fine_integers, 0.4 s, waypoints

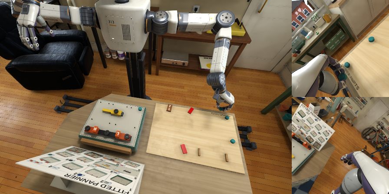R 408 -265 451, 0 0 -100, 100 0 0, 96, tips 15 -12 123, 21 106 124, 4 106 125, -13 107 122, -28 104 102. L 334 668 71, 0 0 -100, -17 -98 0, 15, tips 15 -34 123, 23 -64 125, 6 -63 124, -9 -41 58, -21 -41 52. Base. Camera 889 315 772, -61 -13 -78, -21 98 -1
40825,-26493,45063,-22216,-22208,3,9600,1496,-1204,12306,2111,10566,12424,396,10634,12532,-1254,10669,12162,-2809,10438,10221,33373,66751,7075,-31275,2729,49,1501,1475,-3356,12324,2345,-6437,12509,583,-6277,12431,-946,-4090,5763,-2128,-4083,5226,0,0,0

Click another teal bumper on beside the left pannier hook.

40760,-26510,45037,-22215,-22206,1,9600,1492,-1200,12307,2113,10562,12425,393,10631,12533,-1256,10666,12164,-2810,10436,10223,34271,64753,9171,-31255,2962,52,10,1579,-4761,11923,2237,-5597,12272,567,-5764,12212,-1006,-4348,5530,-2120,-4175,5055,-1,-5,-3
